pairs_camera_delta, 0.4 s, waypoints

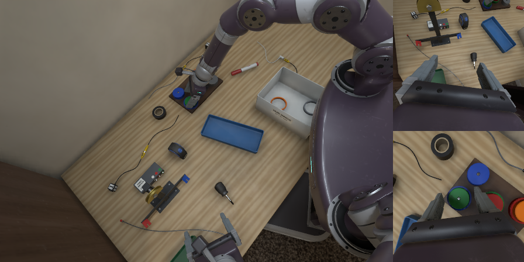R -33 -145 950, -37 43 82, -9 -90 43, 72. L 26 255 569, -21 -22 95, 90 -43 10, 94. Base. Camera 842, -14 -42 -90

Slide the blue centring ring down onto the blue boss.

R: position x=+4 y=+9 z=+19 | L: position x=+0 y=+0 z=+0 rotation rx=+0.0 ry=-0.1 rz=+0.0 | base forward=+0 left=+0 turn_left=+0.0
